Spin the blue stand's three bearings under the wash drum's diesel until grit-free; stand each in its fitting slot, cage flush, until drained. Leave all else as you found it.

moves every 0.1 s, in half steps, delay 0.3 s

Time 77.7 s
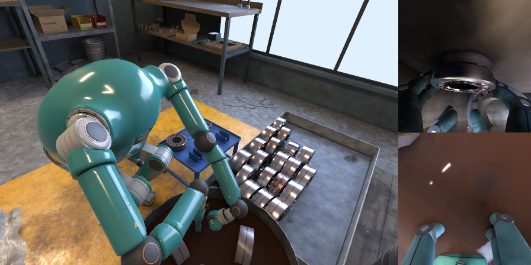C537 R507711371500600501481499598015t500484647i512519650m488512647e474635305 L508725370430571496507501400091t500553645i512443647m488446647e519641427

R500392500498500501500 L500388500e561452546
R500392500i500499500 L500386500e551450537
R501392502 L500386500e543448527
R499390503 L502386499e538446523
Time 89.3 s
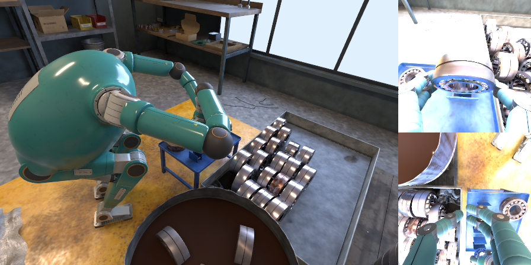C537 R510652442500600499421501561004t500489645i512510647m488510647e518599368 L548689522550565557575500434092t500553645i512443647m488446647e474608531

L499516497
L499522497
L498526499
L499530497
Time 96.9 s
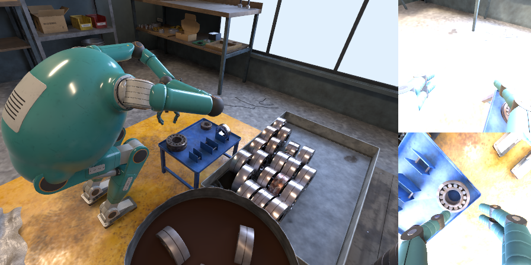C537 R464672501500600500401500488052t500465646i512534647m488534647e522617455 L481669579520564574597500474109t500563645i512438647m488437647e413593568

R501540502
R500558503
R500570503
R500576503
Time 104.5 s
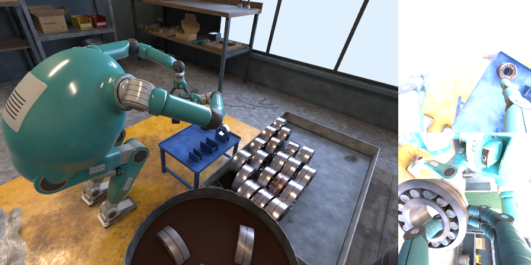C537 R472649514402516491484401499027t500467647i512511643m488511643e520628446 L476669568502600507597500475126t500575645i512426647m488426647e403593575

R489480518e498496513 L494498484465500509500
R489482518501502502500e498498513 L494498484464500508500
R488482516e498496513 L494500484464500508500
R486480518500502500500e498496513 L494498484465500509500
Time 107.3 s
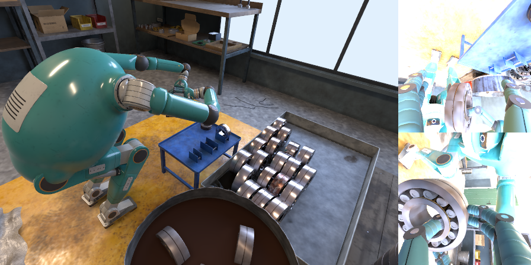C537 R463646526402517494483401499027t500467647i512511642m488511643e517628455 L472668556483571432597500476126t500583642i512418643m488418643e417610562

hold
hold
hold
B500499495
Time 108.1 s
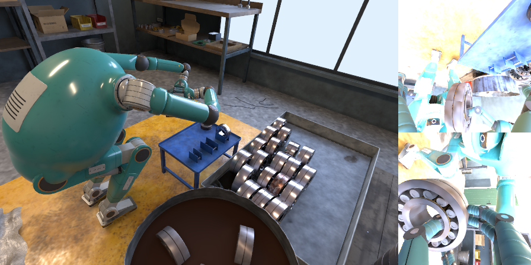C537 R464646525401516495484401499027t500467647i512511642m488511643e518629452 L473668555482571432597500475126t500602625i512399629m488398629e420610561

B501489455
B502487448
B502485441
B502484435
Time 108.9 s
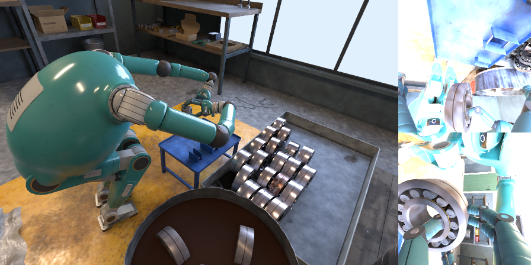C537 R496646487405517526484401505027t500467647i512511642m488511643e525628402 L514668513462571441584500446126t500602625i512399629m488398629e464610535

B502480419
B502480419
B502480419
B502480421
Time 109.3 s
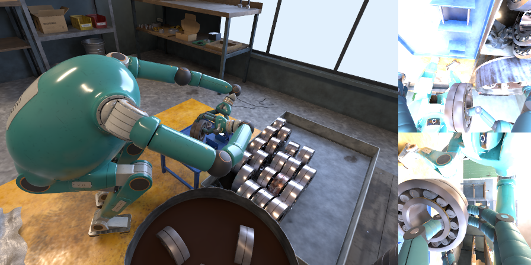C537 R510646456412517545485401508027t500467647i512511642m488511643e520628363 L533668478450571450571500430126t500602625i512399629m488398629e493610506

B501480423
B501481426
B502482430
B502484435
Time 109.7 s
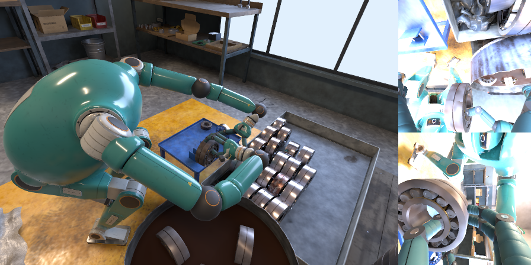C537 R519647413428517567488401512027t500467647i512511642m488511643e505628325 L547669428438571466549500413126t500602625i512399629m488398629e513610471

B502486441
B502487447
B502488454
B501490462
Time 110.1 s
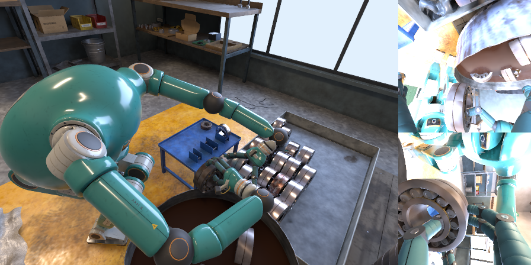C537 R517647384441517579490401514027t500467647i512511642m488511643e486628298 L548669394433571477533500405126t500602625i512399629m488398629e523610439

B501493470
B501495479
B500497487
hold
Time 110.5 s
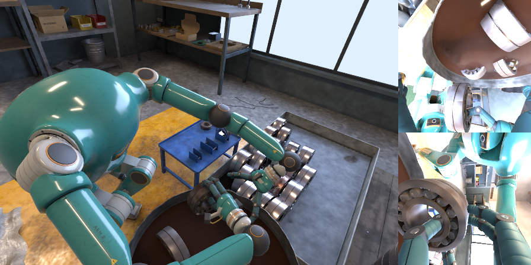C537 R513647364452517586492401515027t500467647i512511642m488511643e472628283 L545668369431571486520500402126t500602625i512399629m488398629e526610419

hold
hold
hold
hold
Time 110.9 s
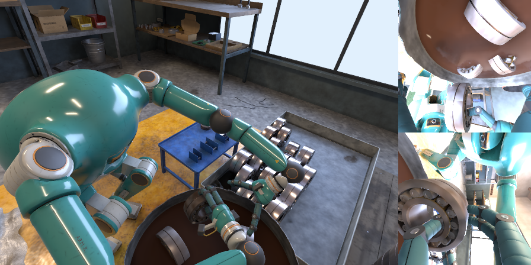C537 R512646359455517588493401515027t500467647i512511642m488511643e469628281 L543668363430571489517500401126t500602625i512399629m488398629e526610415

R506514505495500497500
R512542511492498494500
R511570509487498493500
R506580505487500492500e509516522
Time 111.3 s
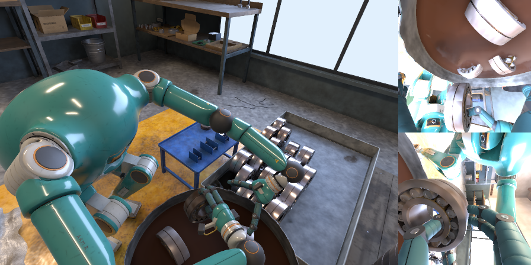C537 R512648359455518587492402516027t500467647i512511643m488511643e469629282 L543668363430571488517500401126t500602625i512399629m488398629e527610415

R502592499482500491500e504516520
R502592499482500489500e504516520
R502592499482500489500e505516522
R500590500482500489500e507518523
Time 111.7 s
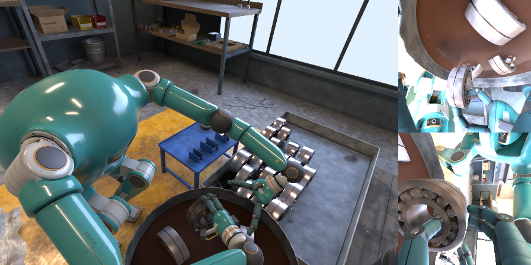C537 R514666361455527585487404524027t500467647i512511643m488511643e471634288 L543668363430571488517500401126t500602625i512399629m488398629e526610415

R502586499482500491500e506516525
R502576499483502493500e508514525
R501558502485500492500e504510520
R497540505484500490500e501506504
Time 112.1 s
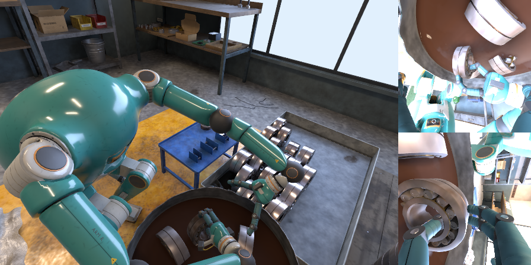C537 R514692361458542580480409537027t500467647i512511643m488511643e472639295 L543668363430571488517500401126t500602625i512399629m488398629e526610415

R494522514477500488500e495496485
R488508521470500484500e494486468
R484508524467502481500e497480463
R484514524465502482500e504478473
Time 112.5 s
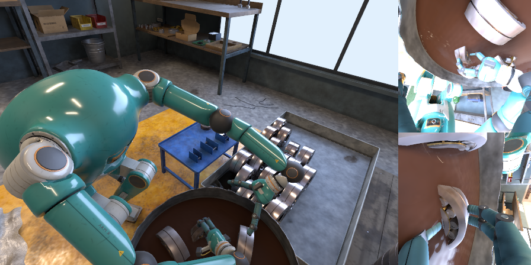C537 R513703363460551576476414545027t500468646i512512643m488512643e472641297 L543668363430571488517500401126t500602625i512399629m488398629e526610415

R486518523463502482500e510476486
R489520518462500480500e516476497
R490524516464500480500i500473487m500473487e518480505
R492528513464502480500e523482512
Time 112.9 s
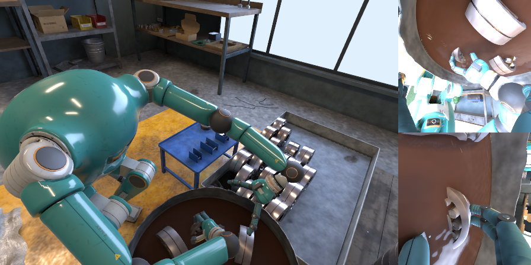C537 R509707370468574560466432565027t500473646i512517645m488517645e472637293 L543668363430571488517500401126t500602625i512399629m488398629e526610415

R493530511464502480500e526486521
R494532508464500480500e526490529
R494536508465500482500e525496538
R495538506465502482500t500541476i500469485m500469485e523500545
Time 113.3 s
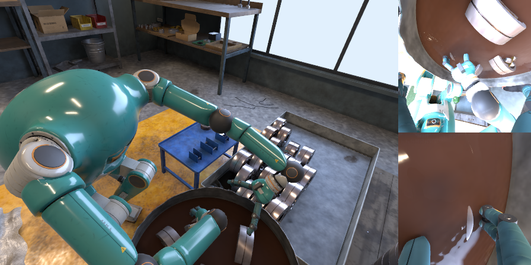C537 R507714374480590539458456579027t500476645i512520646m488520646e476634296 L543668363430571488517500401126t500602625i512399629m488398629e526610415

R497538503465502482500e520504550
R498538501465500482500e515510554
R503530497470500484500e511510547
R505520494479502488500e506506534
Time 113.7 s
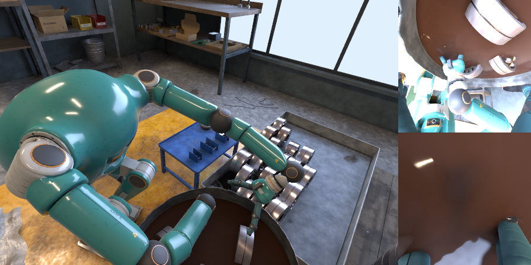C537 R506722376490598519454479586027t500478644i512522647m488522647e481634306 L543668363431571488517500401126t500602625i512399629m488398629e526610415

R503508495487502493500e504502518
Re502500508
hold
hold
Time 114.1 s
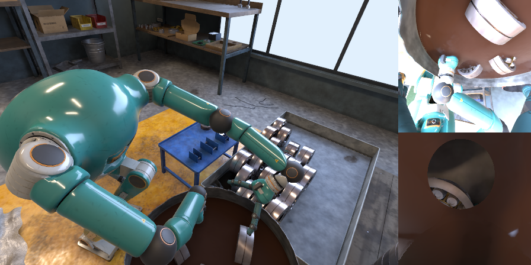C537 R506728377500600501454499589027t500477644i512522646m488521646e482636313 L543668363431571488517500401126t500602625i512399629m488398629e526610415

R500494500500500500500
hold
hold
hold
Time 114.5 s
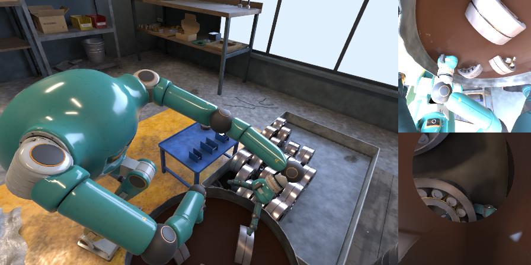C537 R506728377499600501454499589027t500477644i512521646m488521646e482636313 L543668363431571488517500401126t500602625i512399629m488398629e526610415

R500500500 Lt500497502i500503502m500503502
Rt500534483i500474489m500474489 Lt500489510i500512508m500512508
Rt500514495i500491496m500491496 Lt500488510i500513508m500513508
Rt500496501i500506500m500506500 Lt500489510i500512508m500513508
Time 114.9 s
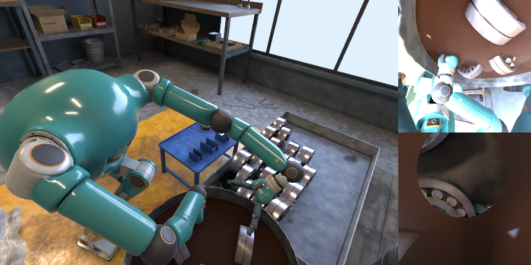C537 R506728377499600502454498589027t500477644i512521646m488521646e482636313 L543668363431571488517500401126t500602626i512399630m488398629e526610415

Rt500492501i500509500m500509500 Lt500498501i500500499m500500499
Rt500491501i500509501m500509501 Lt500484508i500511505m500511505
Rt500492500m500507500 Lt500497502i500502501m500502501
Rt500495500i500502500m500502500 Lt500482509i500515507m500514507
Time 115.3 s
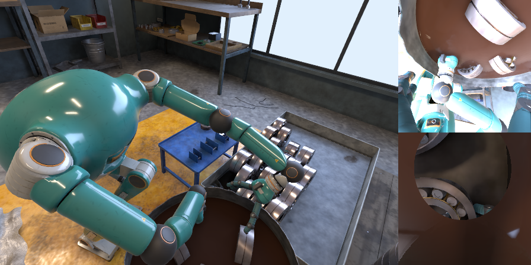C537 R506728377499600502454498589032t500475645i512524646m488524646e482636313 L543668363431571488517500401126t500590636i512412638m488411637e526610415

Rt500497500 Lt500469510i500525509m500524509
Ri500499500 Lt500504499i500497499m500497499
Rm500499500 Lt500506499i500497501m500498501
Rt500501500 Lt500521492i500485495m500486495
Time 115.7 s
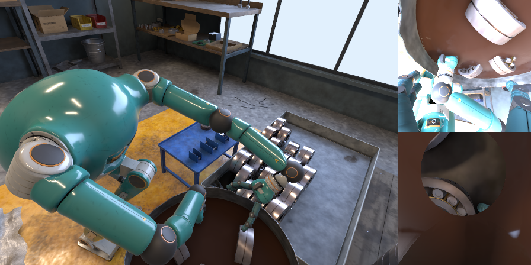C537 R506728377500600501454499589048t500466645i512531647m488531647e482636313 L543668363431571488517500401126t500579642i512420641m488419641e526610415

Li500493497
Rt500502500 Lt500506496
Rt500502500
Rt500502500
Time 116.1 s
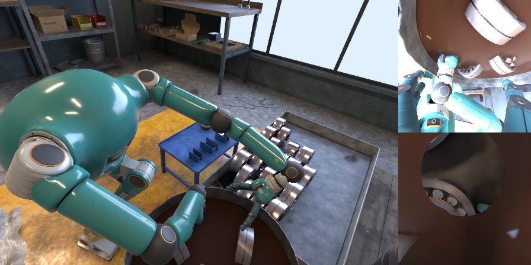C537 R506728377500600501454499589048t500466646i512530647m488531647e482636313 L543668363431571488517500401126t500582642i512418642m488418642e526610415

Rt500502500
Rt500502500
R500500500t500502500
R499488498497500499500
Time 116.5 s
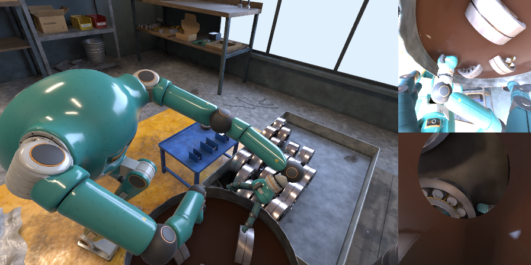C537 R506728377500600501454499589046t500468646i512530647m488530647e482636313 L543668363431571488517500401126t500586639i512415640m488415640e526610415

R501472496
R505454490500506500500 L498502501
R508442485500514500500 L496506501
R512448479499522498500t500499500 L486516502
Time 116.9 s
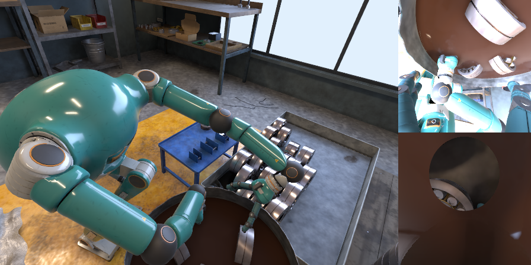C537 R506725376500600500454500589044t500470646i512530647m488530647e483635312 L543668363431571488517500401126t500586639i512415640m488415640e526610415

R514462472498526501500 L472532505
R514474472498526501500 L454550508500502500500
R512486477500522500500 L440564509
R511492482500518500500 L432576509
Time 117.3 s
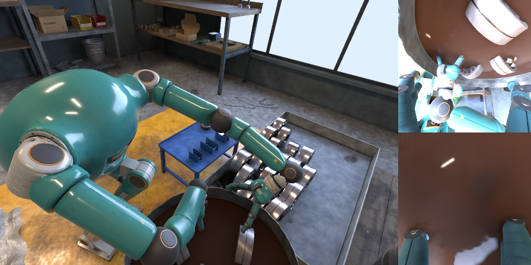C537 R508715372501600500465500594044t500469646i512530647m488531647e484630306 L541671364431571488517500401126t500586639i512415640m488415640e528612420

R508494485500516500500 L430580510501502502500
R507496487500514500500 L433582509
R505498490500510500500 L441586506
R504498492500506500500 L453594504
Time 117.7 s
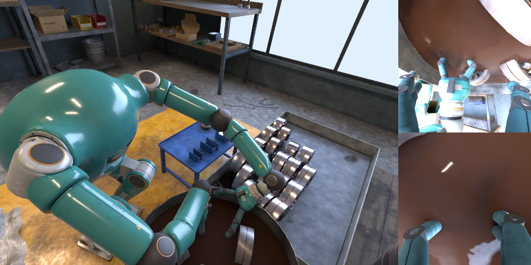C537 R510711367500600499482501598045t500469646i512530647m488530647e483629302 L526688366430571490515500401126t500586639i512415640m488415640e527621430

R503498495500504500500 L462598499
L475584500499502498500
L485564499
L494536500
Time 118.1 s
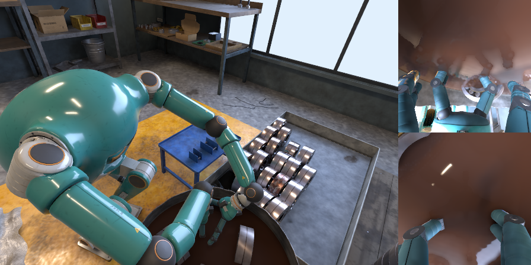C537 R511711366500600499487501599045t500469646i512530647m488530647e482628301 L516705367430570490515501401126t500586639i512415640m488415640e522632429

L498514501
hold
L500500500
hold
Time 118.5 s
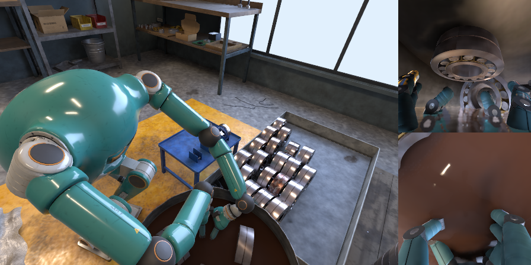C537 R511711365500600499488501599045t500469646i512530647m488530647e482628301 L513717366430571490514500401126t500586639i512415640m488415640e518637425

hold
R500502500
R500506500e503496503
R500508500 L502502499
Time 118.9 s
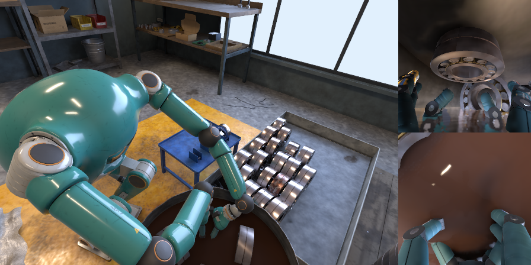C537 R511711366500600499488501599045t500469646i512530647m488530647e482628301 L513717366430571490514500401126t500586639i512415640m488415640e518637425

hold
hold
hold
R500504500t500505500i500495500m500495500 L499508498t500494504i500506504m500506504
